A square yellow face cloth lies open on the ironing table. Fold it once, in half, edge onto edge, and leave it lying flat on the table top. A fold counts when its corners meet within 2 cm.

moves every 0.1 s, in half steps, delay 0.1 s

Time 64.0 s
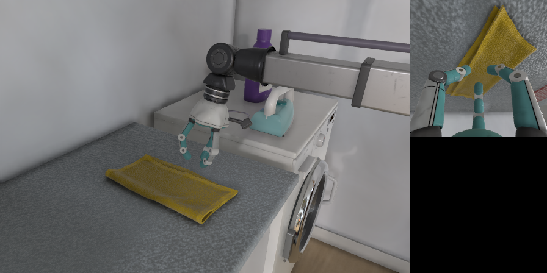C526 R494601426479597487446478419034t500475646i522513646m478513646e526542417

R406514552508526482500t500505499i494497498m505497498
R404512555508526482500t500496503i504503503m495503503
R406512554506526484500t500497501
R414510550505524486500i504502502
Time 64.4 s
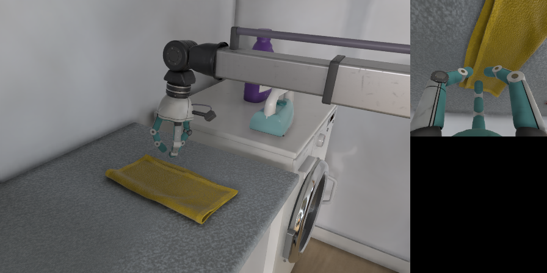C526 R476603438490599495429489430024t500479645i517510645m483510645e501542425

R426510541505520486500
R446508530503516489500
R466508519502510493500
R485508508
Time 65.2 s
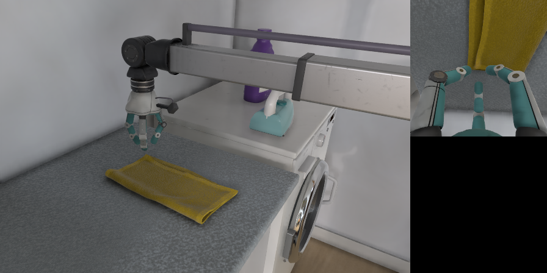C526 R459603448500600499418499443032t500476646i521512647m479512647e479543433

hold
R500512498
R500526498e520518532
R498544499e520534532
R498556499e520546532
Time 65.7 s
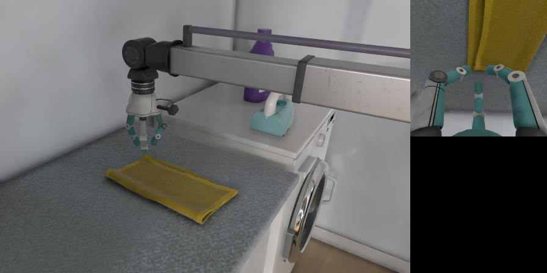C526 R459605448500600499418499443032t500476646i521512647m479512647e479544433

R498558499e520548532
R500550498e520542532
R500532498e520524532
hold
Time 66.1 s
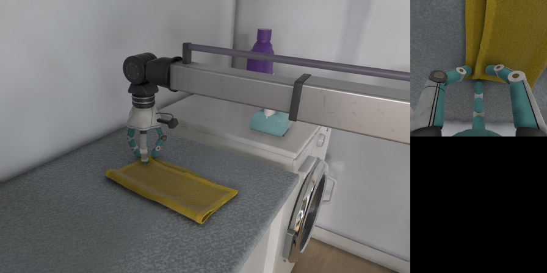C526 R459614448500600499418499443032t500476646i521512647m479512647e479553433

hold
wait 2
Rt500502500i498499500m502498500
R499508496t500504500i495497500m505497500
R499508494t500504500
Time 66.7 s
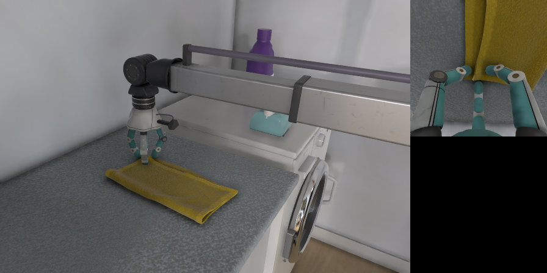C526 R459614448500600499418499443032t500476646i521512647m480512647e479554433

R500508492t500504501i495497500m505497500
R500508492t500504501i495497500m505497500
Rt500505500i495497500m505497500
R499508494t500506500i495497500m505497500
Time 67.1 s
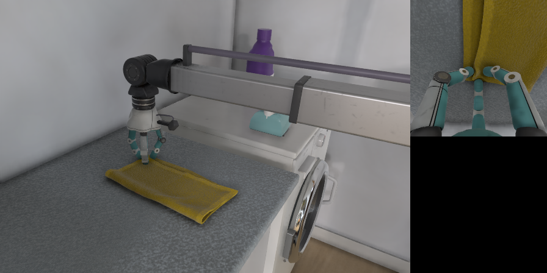C526 R459614447500600499418499443020t500481647i515509647m485508647e480554432

R499508494t500506499i495497499m505497499
R498508492t500506500i494497500m505497500
R499508494t500506500i495497500m505497500
Rt500505500i495497500m505497500
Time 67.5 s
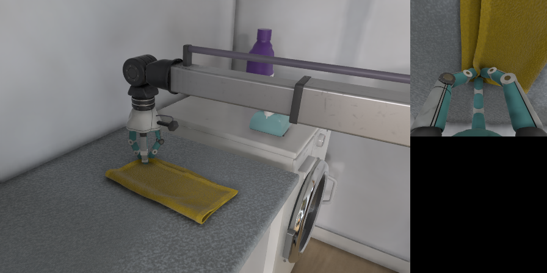C526 R459614446500600499418499443007t500488647i510506647m490505647e480554431

Rt500507499i493496499m507496499
Rt500508498i492496498m508496498
Rt500509496i489494494m511494494
Rt500522487i473485480m527485480
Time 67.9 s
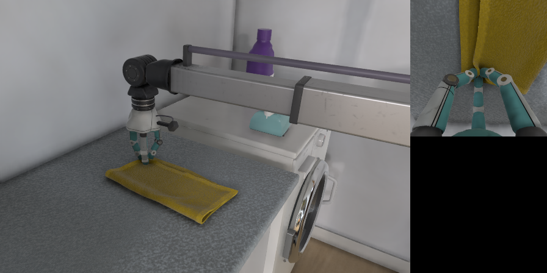C526 R459614446500600499418499443004t500490649i509505649m492505649e480554431

R500510498t500532477i462478464m538478464
Rt500535474i459477459m541477459
Rm540477459
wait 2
R500506500489500507500
R500504502477500516500
R501500504470500522500
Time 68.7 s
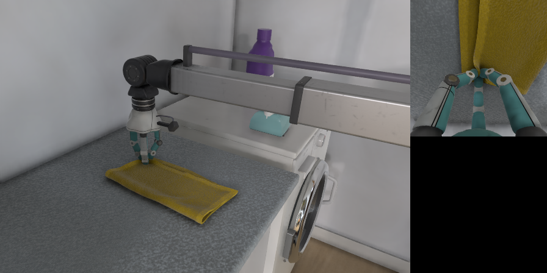C526 R459614445499600497418497443001t500492648i508505649m493504649e480554432

R500494502470500522500
R501490504472500519500
R501484506472500519500
R501480506472500519500
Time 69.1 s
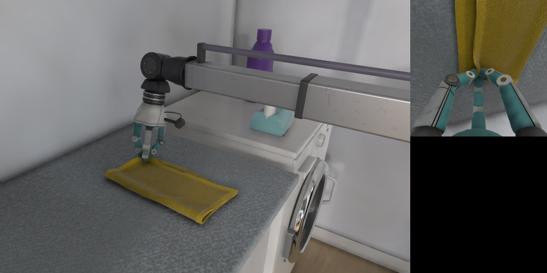C526 R459612446484596477420474446001t500492648i508505649m493504649e488554443

R504478507474500519500
R505476511476500518500
R503476514477500516500
R505486521
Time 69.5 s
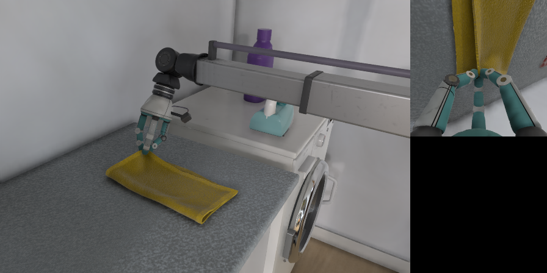C526 R460608447474589462424457451001t500492648i508505649m493504649e495554453

R504500524498500500500
R502516518511500493500
R500524510517500487500
R499526502519500487500
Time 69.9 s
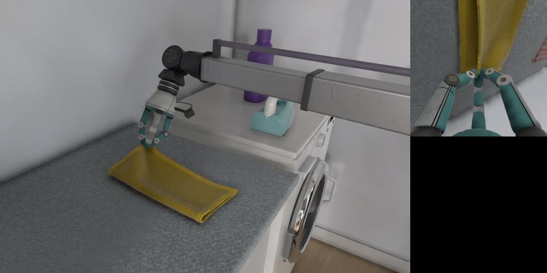C526 R461606452471585457426451454001t500492648i508505649m493504649e497554459

R498520500516500488500
R500514498511500493500
hold
hold
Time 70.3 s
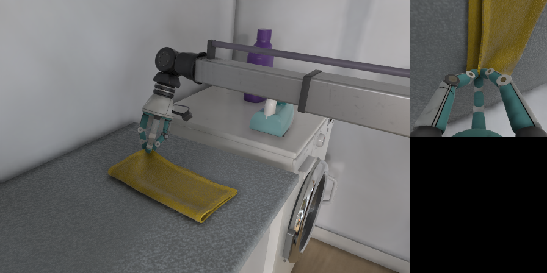C526 R461610452477591466423462449001t500492648i508505649m493504649e494554455

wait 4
R498504499
hold
hold
hold
Rt500529479i464479465m536479465
Rt500509491i484490485m515491485
Rt500484498i511506497m488507497
Rt500475499i521512498m478513498
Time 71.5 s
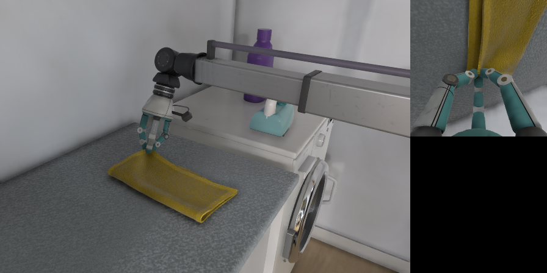C526 R461610452477592467423462449003t500490646i509505647m492504647e494554454

Rt500473501i524514500m475515500
Rt500485501i517510501m483510501
Rt500496500i506504500m494504500
Rt500501500
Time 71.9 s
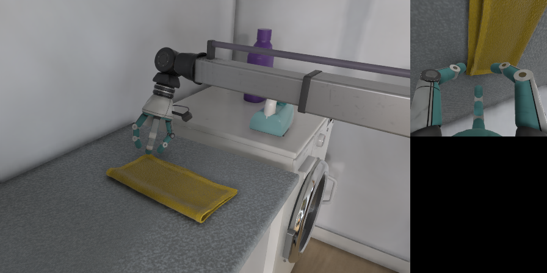C526 R461610452477592467423462449054t500464646i530517646m470517646e494554454

Ri499499500m501499500
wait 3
R498502499
R498496499e520492532
R500484498e520480532
R500468498e520466532
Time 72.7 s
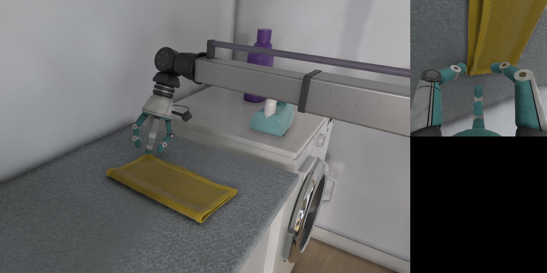C526 R461609452477592467423462449052t500466646i530517646m470517646e494554454

R500452498e523456535
R498442499e524452539
R500442498e524452539
R500444498e523452535
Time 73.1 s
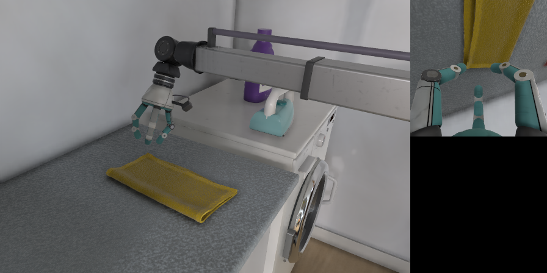C526 R461601452477591466423461449052t500466646i530517646m470517646e494545454

R500444498e521452536
R498444499e521452536
R498446499e521452536
R498446499e521452534
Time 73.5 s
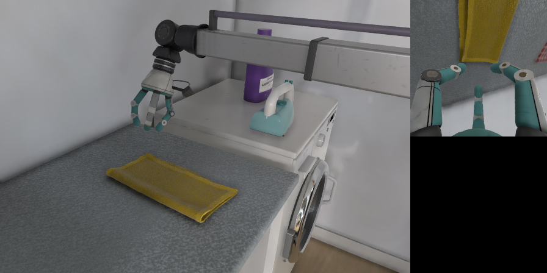C526 R461591452476591465423461450052t500466646i530517646m470517646e494535455

R500448498e521452534
R500450498e521452534
R500460498e518452531
R498474499e518468533
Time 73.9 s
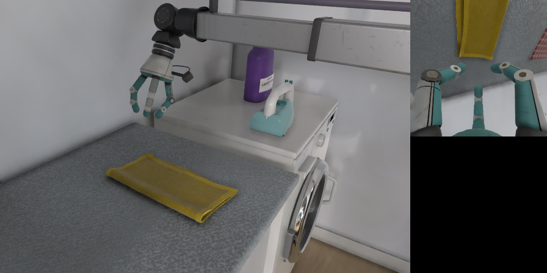C526 R461581452476591466423461449052t500466646i530517646m470517646e494525454

hold
hold
hold
hold
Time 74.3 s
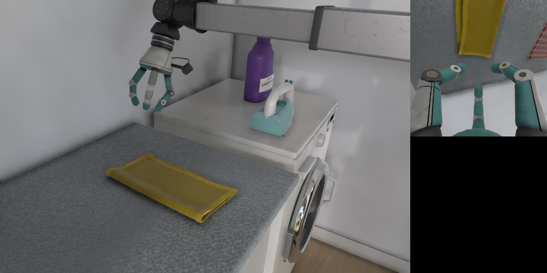C526 R461577452477592467423462449052t500466646i530517646m470517646e493521454

hold
hold
hold
hold
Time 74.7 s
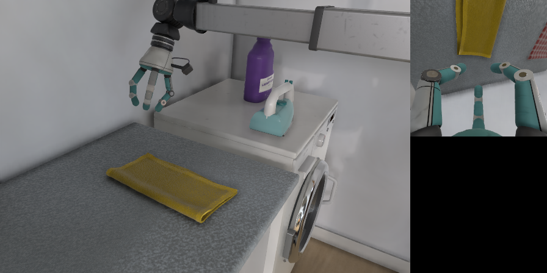C526 R461577452477592467423462449052t500466646i530517646m470517646e493521454

hold
hold
hold
hold
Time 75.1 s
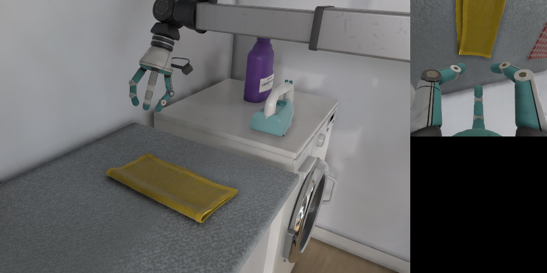C526 R461577452477592467423462449052t500466646i530517646m470517646e493521454

done
